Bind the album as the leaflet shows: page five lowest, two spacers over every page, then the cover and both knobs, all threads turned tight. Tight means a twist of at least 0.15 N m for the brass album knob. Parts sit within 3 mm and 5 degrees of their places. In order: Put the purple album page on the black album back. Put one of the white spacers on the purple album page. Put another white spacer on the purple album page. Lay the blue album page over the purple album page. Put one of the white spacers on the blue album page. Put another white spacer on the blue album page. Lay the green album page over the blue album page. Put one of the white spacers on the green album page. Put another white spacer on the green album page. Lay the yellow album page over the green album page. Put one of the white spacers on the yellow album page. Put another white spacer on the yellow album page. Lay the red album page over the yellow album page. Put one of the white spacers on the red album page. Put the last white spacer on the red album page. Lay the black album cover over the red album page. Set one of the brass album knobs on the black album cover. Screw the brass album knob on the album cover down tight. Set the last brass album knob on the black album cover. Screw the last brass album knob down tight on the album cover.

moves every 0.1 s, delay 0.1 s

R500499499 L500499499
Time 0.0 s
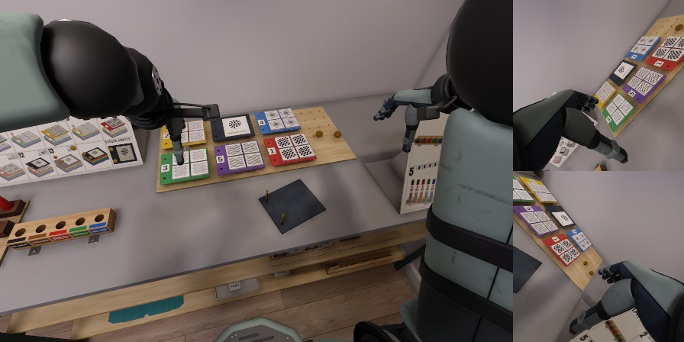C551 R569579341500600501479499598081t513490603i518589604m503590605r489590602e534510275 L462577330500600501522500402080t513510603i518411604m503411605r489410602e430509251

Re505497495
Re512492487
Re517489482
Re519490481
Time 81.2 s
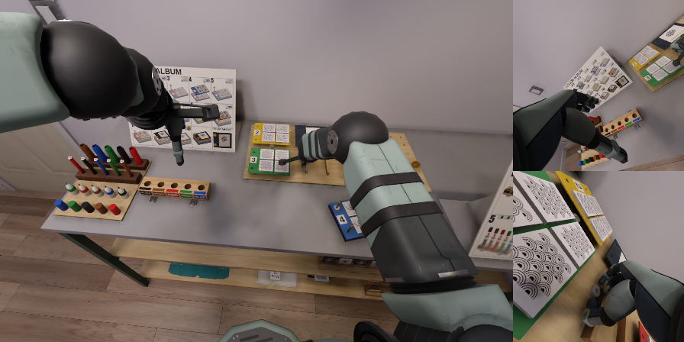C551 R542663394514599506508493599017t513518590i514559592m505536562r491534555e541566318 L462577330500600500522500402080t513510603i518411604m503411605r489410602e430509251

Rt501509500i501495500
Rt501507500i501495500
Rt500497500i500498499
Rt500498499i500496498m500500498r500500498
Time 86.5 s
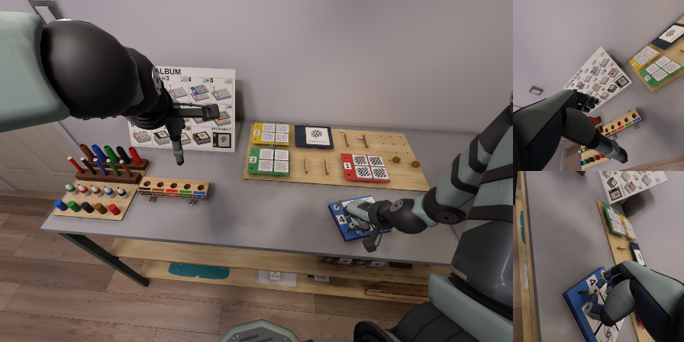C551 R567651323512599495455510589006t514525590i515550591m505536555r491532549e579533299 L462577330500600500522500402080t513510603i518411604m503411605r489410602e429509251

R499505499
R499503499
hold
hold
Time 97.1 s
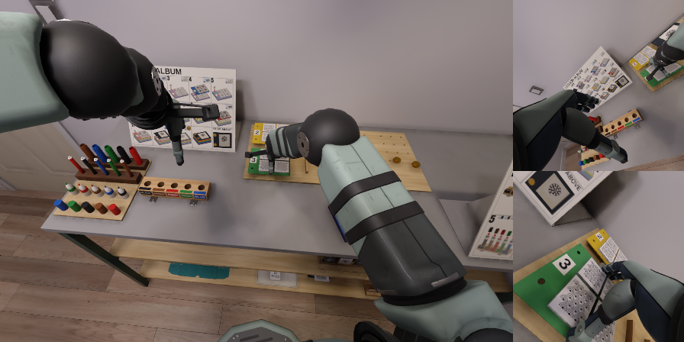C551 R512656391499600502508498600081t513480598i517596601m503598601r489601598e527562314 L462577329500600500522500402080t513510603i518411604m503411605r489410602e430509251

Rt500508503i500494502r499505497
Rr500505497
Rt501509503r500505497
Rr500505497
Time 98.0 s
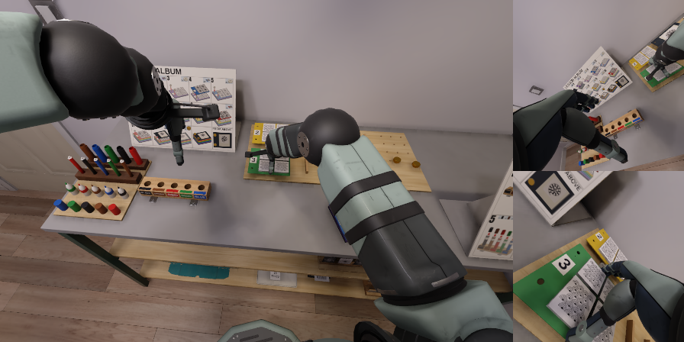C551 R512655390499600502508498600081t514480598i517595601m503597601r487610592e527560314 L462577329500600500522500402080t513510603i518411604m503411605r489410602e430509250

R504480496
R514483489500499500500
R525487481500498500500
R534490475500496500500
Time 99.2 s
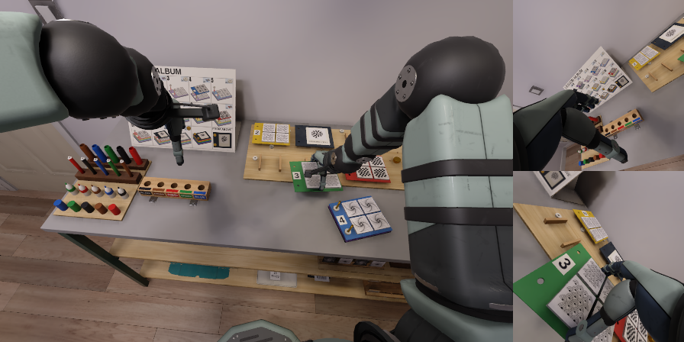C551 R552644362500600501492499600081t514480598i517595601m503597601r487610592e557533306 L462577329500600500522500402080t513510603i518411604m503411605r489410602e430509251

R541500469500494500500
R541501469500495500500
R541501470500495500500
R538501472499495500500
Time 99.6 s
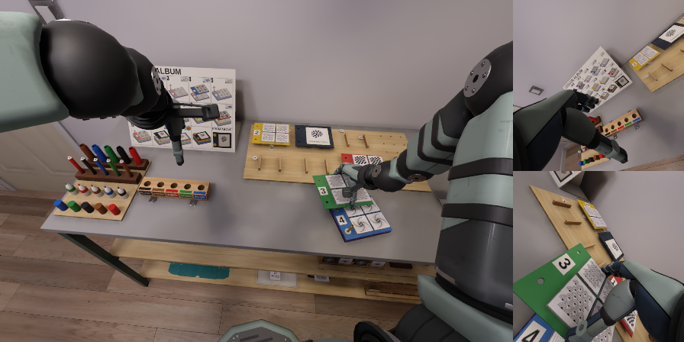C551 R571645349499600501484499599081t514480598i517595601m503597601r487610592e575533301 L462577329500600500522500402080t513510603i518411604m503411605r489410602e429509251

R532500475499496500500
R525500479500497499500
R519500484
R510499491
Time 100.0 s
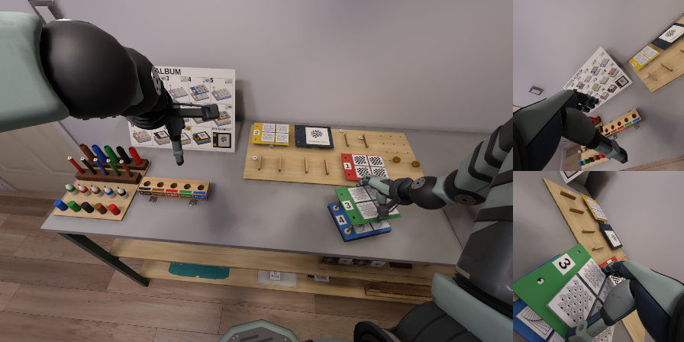C551 R584646339500600500478500598081t514480598i517595601m503597601r487610592e584533296 L462577330500600500522500402080t513510603i518411604m503411605r489410602e429509251

R503499497500500500500
hold
hold
hold
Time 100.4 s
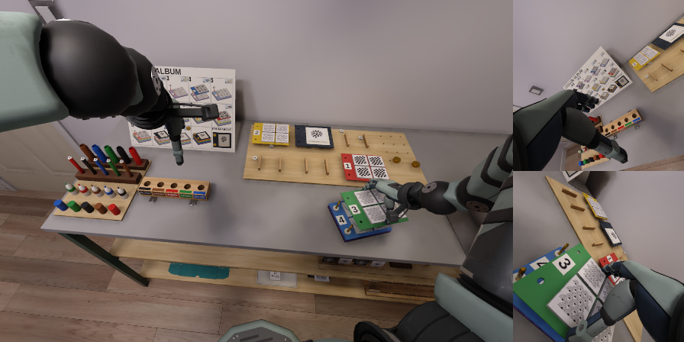C551 R586646338500600500478500598081t514480598i517595601m503597601r487610592e585534296 L462577330500600500522500402080t513510603i518411604m503411605r489410602e429509251

hold
R491497497502499499500
R483496495503498499500
R484498495
R490500497501500500500
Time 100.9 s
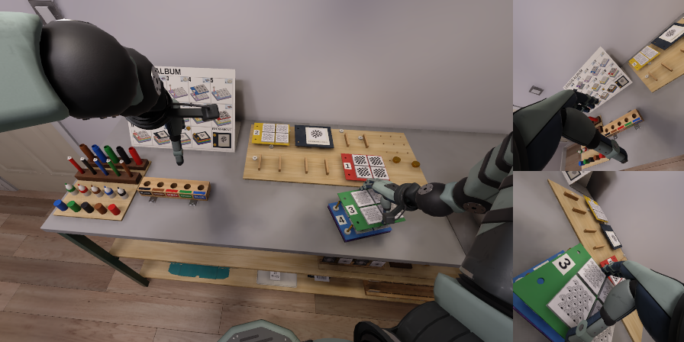C551 R582645337500600503477497597081t514480598i517595601m503597601r487610592e584533296 L462577330500600500522500402080t513510603i518411604m503411605r489410602e429509251

R496502498
hold
R500501499
R499502499
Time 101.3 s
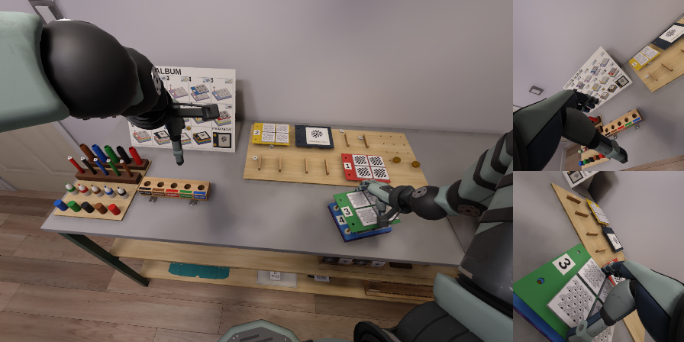C551 R580646337500600503477497597081t514480598i517595601m503597601r487610592e584533296 L462577330500600500522500402080t513510603i518411604m503411605r489410602e429509251

R499504499
R499505499
hold
R500500499
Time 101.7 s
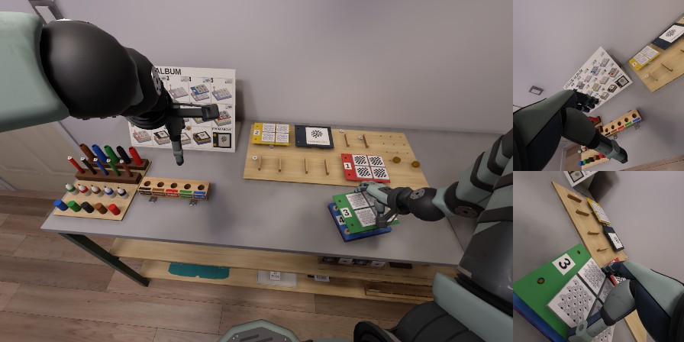C551 R580648337500600503477497597081t514480598i517595601m503597601r487610592e585535297 L462577330500600500522500402080t513510603i518411604m503411605r489410602e429509251

hold
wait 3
R499499499
R498499499
hold
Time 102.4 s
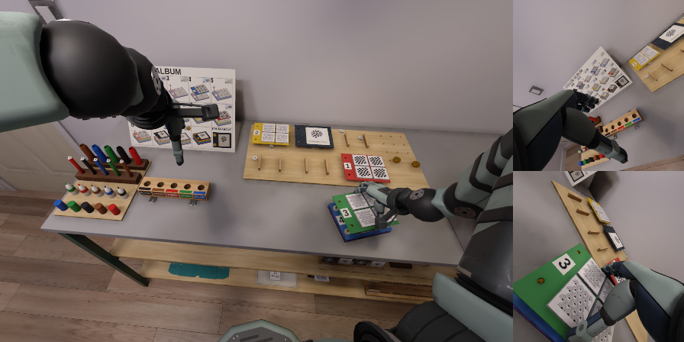C551 R580648337500600503477497597081t514480598i517595601m503597601r487610592e585535297 L462577330500600500522500402080t513510603i518411604m503411605r489410602e429509251

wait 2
R500500499
hold
R500501498
R500502498
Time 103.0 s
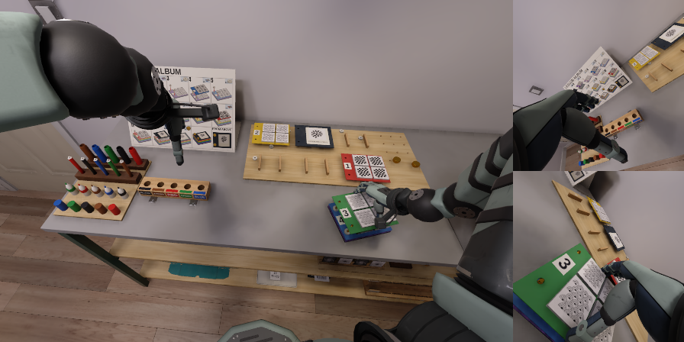C551 R580649337500600503477497597081t514480598i517595601m503597601r487610592e585536298 L462577330500600500522500402080t513510603i518411604m503411605r489410602e429509251

R499503499
R499503499
hold
hold
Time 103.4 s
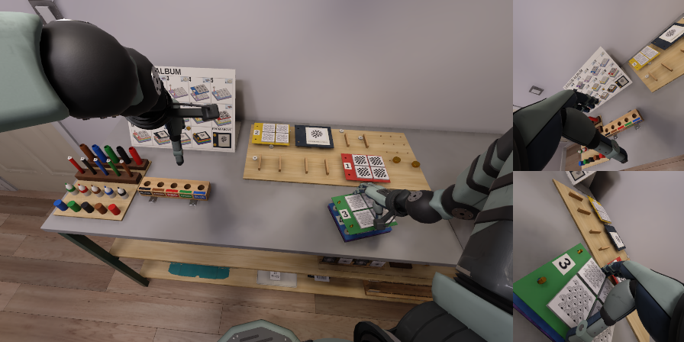C551 R580650337500600503477497597081t514480598i517595601m503597601r487610592e586537298 L462577330500600500522500402080t513510603i518411604m503411605r489410602e429509251

hold
R500509499
R500519499
R500516499501500499500
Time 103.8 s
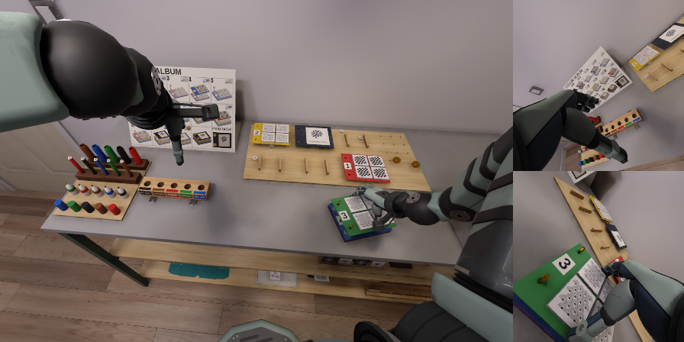C551 R580655337500600503477497597081t514480598i517595601m503597601r487610592e587541300 L462577330500600500522500402080t513510603i518411604m503411605r489410602e429509251

R499508499
R499502499
hold
hold
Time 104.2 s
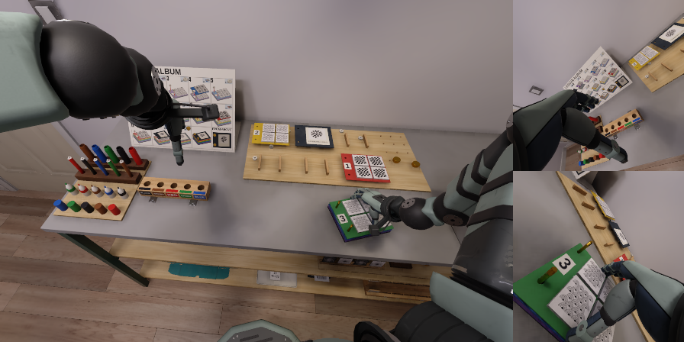C551 R580657337501600504477496597081t513480598i517595601m503597601r487610592e588543301 L462577330500600500522500402080t513510603i518411604m503411605r489410602e429509251

hold
Rt500507503i500496502m500496501r500503498
Rt500502501i500499500m500499500r500501499
Rt500499500i500500499m500501500
Rt499499499i500501499m500501499
R499500499t500499499
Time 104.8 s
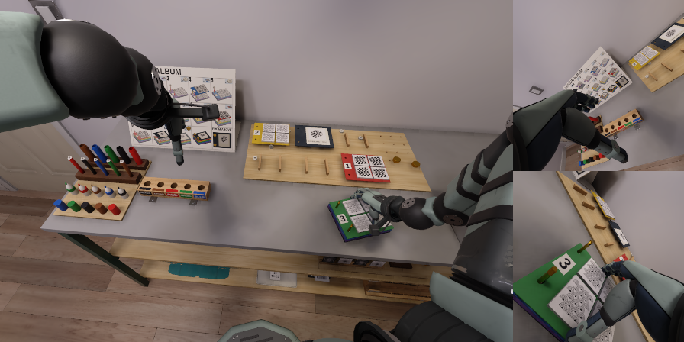C551 R580657337501600504477496597081t513478597i517596600m503598601r487611591e588543301 L462577330500600500522500402080t513510603i518411604m503411605r489410602e429509251

Rt499499499i500501500m500502499r500501499
Rt500497497i500503498m500504497r500503497
Rt500494495i500507495m500508494r501502497
Rm500506495r501497500
Rt500498499m500503498r501495503
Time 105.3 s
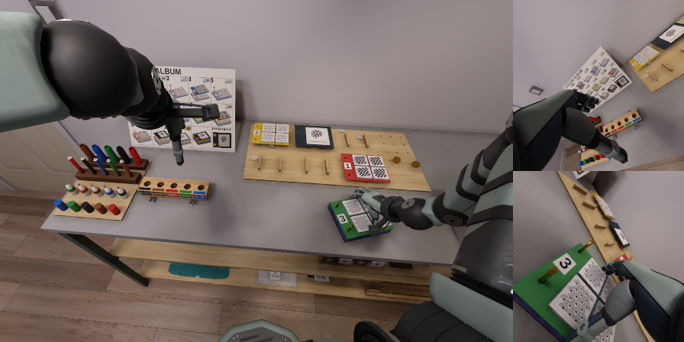C551 R580657337501600504477496597081t513473592i518603596m503605595r488612589e588544301 L462577330500600500522500402080t513510603i518411604m503411605r489410602e429509251

Rt500501501i500502499r501495503
Rt500502502r501496502
hold
hold
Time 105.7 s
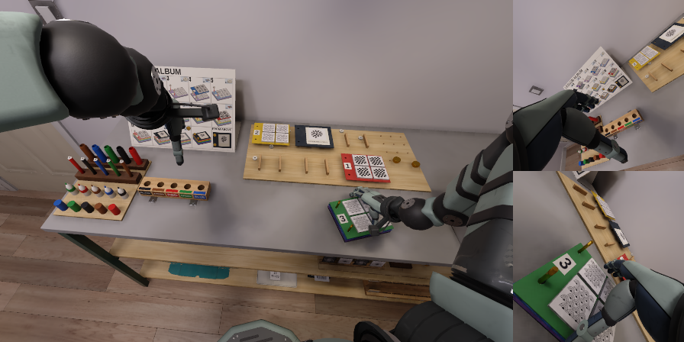C551 R580657337501600504477496597081t513474594i518605595m503605595r489606592e588544301 L462577330500600500522500402080t513510603i518411604m503411605r489410602e429509251

hold
R500487499
R500474499
R499468499
R498469499
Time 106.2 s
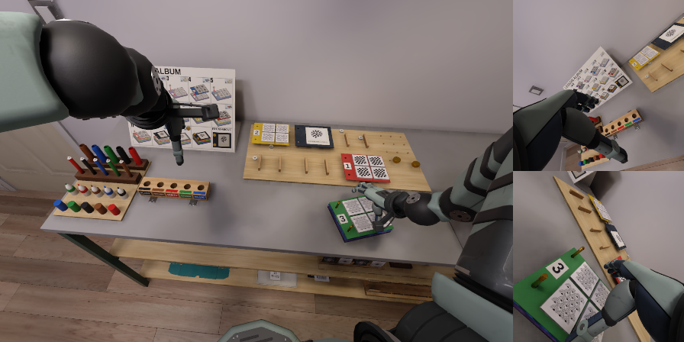C551 R580648337501600504477496597081t513474594i518605595m503605595r489606592e585535297 L462577329500600500522500402080t513510603i518411604m503411605r489410602e429509251

R499481499
R500494499
hold
hold
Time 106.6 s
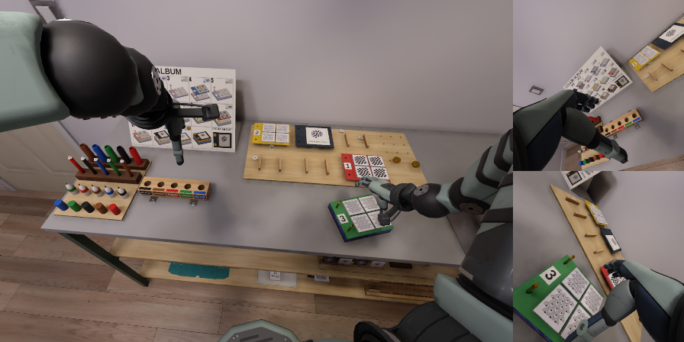C551 R580644337501600504477496597081t513474594i518605595m503605595r489606592e583531295 L462577330500600500522500402080t513510603i518411604m503411605r489410602e429509251

hold
Rt499501501i499498501m500494502r500498501
Rt501505504i498493505m500468503r500483506
Rt501510507i496488508m501442487r500445498
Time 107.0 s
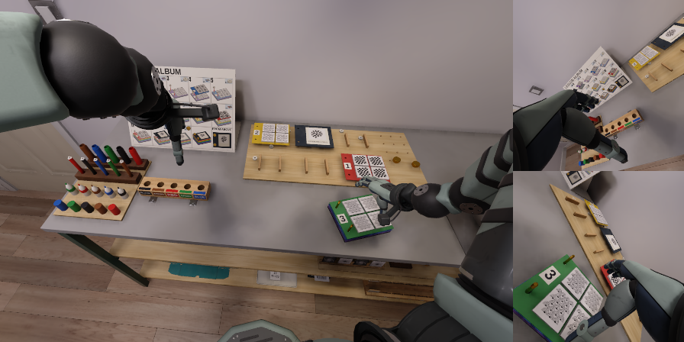C551 R580644337501600504477496597081t513476595i517602596m503593598r489601594e583531295 L462577330500600500522500402080t513510603i518411604m503411605r489410602e429509251

Rt499513507i496487507m501444471r502435476
Rt501510506m501467467r503453461
Rt501506503i499495502
Rt500502501
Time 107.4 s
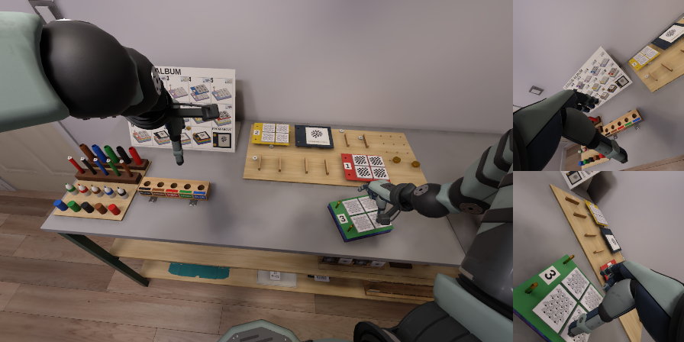C551 R580644337501600504477496597062t514489603i513590603m505537565r492534561e583531295 L462577330500600500522500402080t513510603i518411604m503411605r489410602e429509251

Rm500499497r500499494
R499498499t499502501i500493502r500500495
R499492499t499505501i500489498r500500497
R499486499t500508501i500488493m500500499
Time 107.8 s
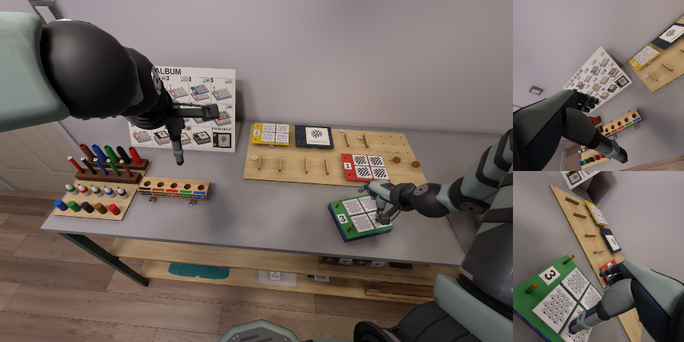C551 R580642337501600504477496597055t513491604i513582605m505537563r492534556e582530295 L462577330500600500522500402080t513510603i518411604m503411605r489410602e429509251

R500485499t500509497i500490489
R499487499t500511491i500491489
R499492498t499511488i500491494
Rt500510489i501491497
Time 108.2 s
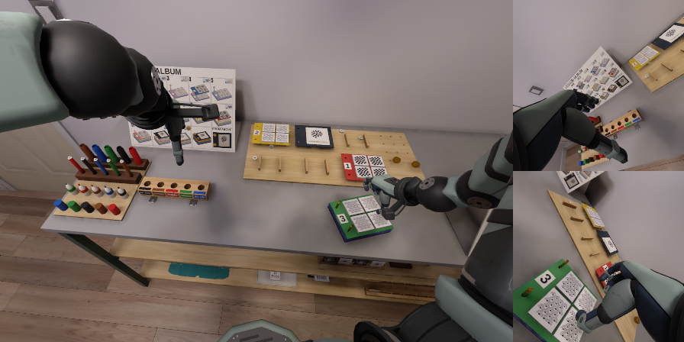C551 R580637337501600504477496597034t513505597i513568592m505537562r492534556e580526292 L462577330500600500522500402080t513510603i518411604m503411605r489410602e429509251

R500499499t500510494i500497499
Rt501509498i501496500
Rt500501499i501496499r500500499
Rt500500499i500498500 B502500500
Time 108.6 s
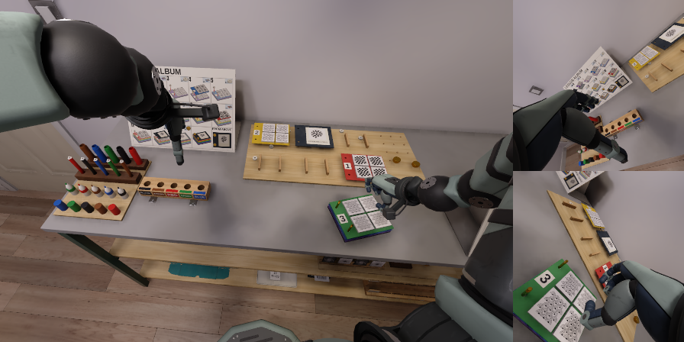C551 R580637337501600504477496597021t514515591i514561591m505537562r492534556e580526292 L462577330500600500522500402080t513510603i518411604m503411605r489410602e429509251

Rt500502499 B509501500
Rt500503500 B521503500
Rt500499500r500500501 B533504500
Rt500499500i500501500 B541504500
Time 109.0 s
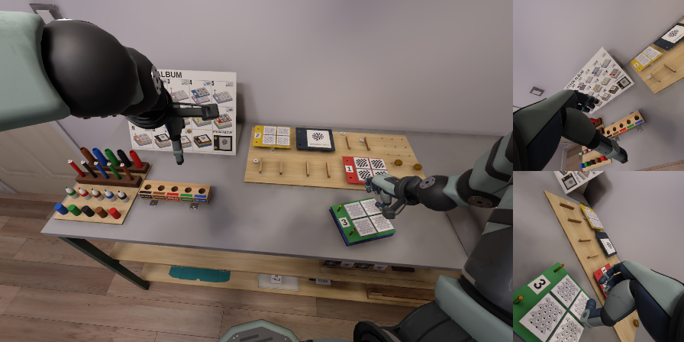C551 R580637338501600505477496597020t513516590i514561591m505537562r492534555e579526295 L461576330500600501522501402080t513510603i518411604m503411605r489410602e428510254

R498501504499500500500t500501500 B543505499
B541505499
R500498496 B533504500
Ri500499500 B522502500
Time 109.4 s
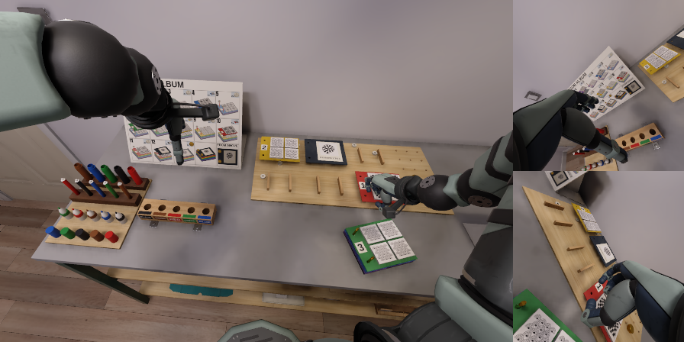C552 R581638336501600503477497597020t513517590i514562591m505537562r492534556e581526290 L462577329500600500522500402080t513510603i518411604m503411605r489410602e430509249

B509501500
hold
hold
hold
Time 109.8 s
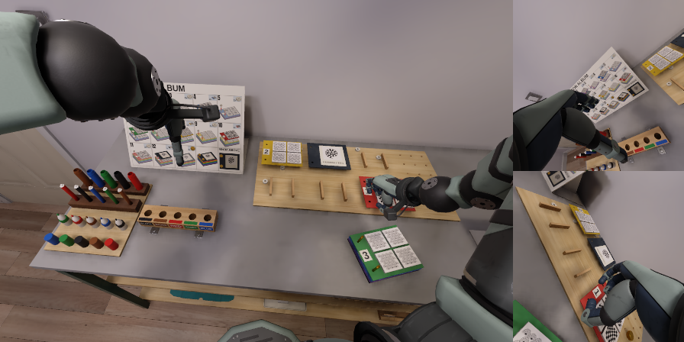C551 R580637337501600504477496597019t513517590i514561591m505537562r492534556e580526292 L462576329500600501522501402080t513510603i518411604m503411605r489410602e429509251

hold
hold
hold
hold
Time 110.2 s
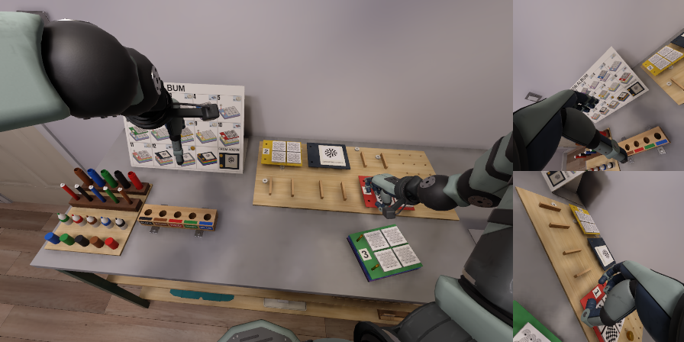C552 R580637337501600504477497597019t513517590i514561591m505537562r492534556e580526292 L462577330500600500522500402080t513510603i518411604m503411605r489410602e429509251

hold
R489501503500501500500 L499499498
R477504510500502500500
R468507514500502500500
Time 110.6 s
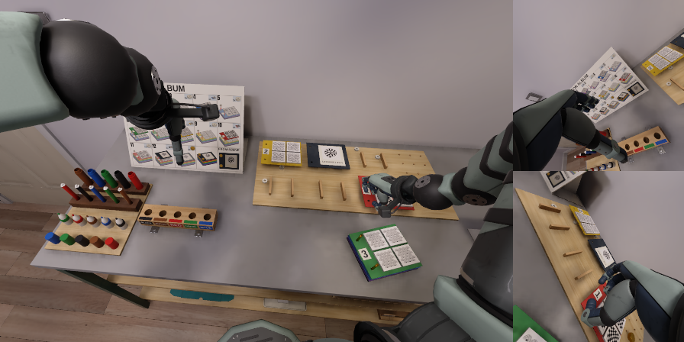C551 R575638339501600504478497598019t513517590i514561591m505537562r492534556e576526295 L462577330500600501522500402080t513510603i518411604m503411605r489410602e429509251

R462508516501503500500
R459508518501504500500
R458508518501504500500
R457508518501504500500
